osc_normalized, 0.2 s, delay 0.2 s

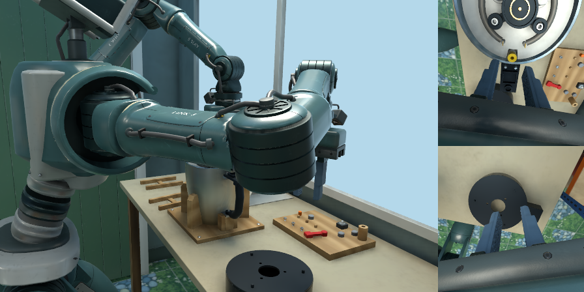R 384 -329 983, 0 1 -100, 45 -89 0, 28. L 366 -41 995, 1 0 -100, 99 -12 0, 34. Base. Camera -63 -829 1207, 45 87 -21, 89 -46 1

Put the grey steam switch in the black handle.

[0.203, 0.112, -0.081, 0.001, -0.003, 0.470, 0.48, -0.021, 0.337, 0.030, 0.003, 0.002, -0.166, 0.37, 0.000, 0.000, 0.000]
